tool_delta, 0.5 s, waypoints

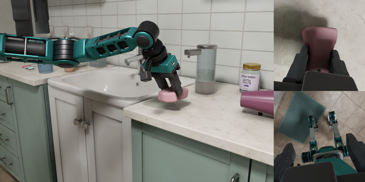R -206 20 554, 0 100 0, 3 0 -100, 94. L 109 224 826, 40 85 33, 74 -8 -67, 40. Camera 1145, 0 26 96, 100 1 0

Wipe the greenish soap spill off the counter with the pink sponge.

R500500500500500500500 L493400504496499517498
